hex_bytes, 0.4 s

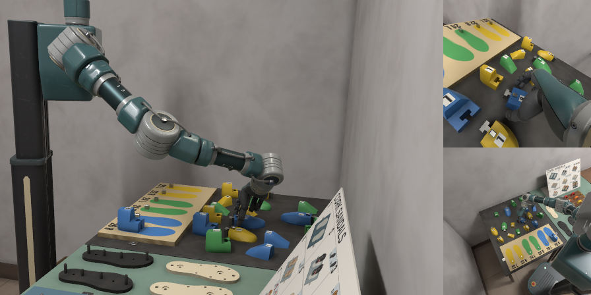R 70 484 1248, -30 95 1, 2 0 100, 66, tips 15 6 124, 24 87 125, 7 87 125, -10 41 66, -22 39 59. Base. Camera 511, 1 21 98, 100 -4 0

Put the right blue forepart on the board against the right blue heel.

7E0803859800800800503800800800800800800800800800800800800800800800800800800
